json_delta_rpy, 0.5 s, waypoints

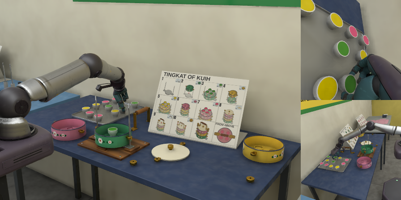R 798 172 32, 18 -22 -96, 60 80 -7, 22, tips 15 21 124, 15 73 125, 6 43 72, -10 40 63, -21 39 57. Base. Camera -591 -1074 659, 76 58 -30, 60 -80 -1

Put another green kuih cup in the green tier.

{"arm": {"position": {"x": -34.0, "y": -30.4, "z": 72.3}, "rotation": {"roll": 0.0, "pitch": 0.0, "yaw": -1.5}, "grip": 0.08, "thumb": {"thumb_x": 1.1, "thumb_y": 10.7, "thumb_z": -1.9}, "index": {"index_x": 1.1, "index_y": -10.9, "index_z": -1.9}, "middle": {"middle_x": 0.0, "middle_y": 0.0, "middle_z": -4.8}, "ring": {"ring_x": 0.1, "ring_y": -0.1, "ring_z": -4.7}, "little": {"little_x": 0.5, "little_y": 0.0, "little_z": -3.5}}, "base": {"forward": -0.1, "left": -0.1, "turn_left": 0.0}}
